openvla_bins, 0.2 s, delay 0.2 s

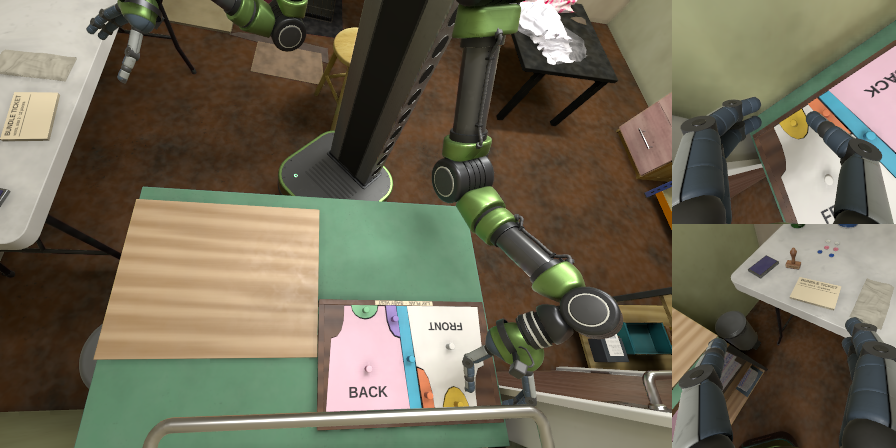R -497 -378 679, -74 60 30, -56 -80 23, 126, tips 0 -75 146, 12 74 147, -12 74 147. L 289 323 580, -25 93 28, -82 -36 44, 50, tips 0 34 146, 12 -33 146, -12 -33 147. Base. Camera 766, 15 -38 -91

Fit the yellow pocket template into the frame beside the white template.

128 128 128 128 128 128 255 128 128 128 128 128 128 128 128 128 128 128 128 128 128 128 102 128 128 128 128 128 128 128 128 128 128 128 128
